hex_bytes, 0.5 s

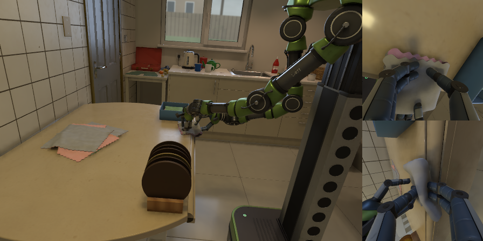R 141 534 1299, -85 53 -7, 52 85 4, 15, tips 0 -16 145, 12 17 146, -12 17 146. L 52 537 1274, -17 91 37, -38 -40 83, 13, tips 0 15 145, 12 -15 147, -12 -15 147. Base. Camera 1342, 2 36 93, 100 -6 0

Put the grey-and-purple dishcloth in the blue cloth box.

7FF805800800800800FFF8008618038007AA8038007AC804800800800800800800E1F800800800800800800800800800800800800
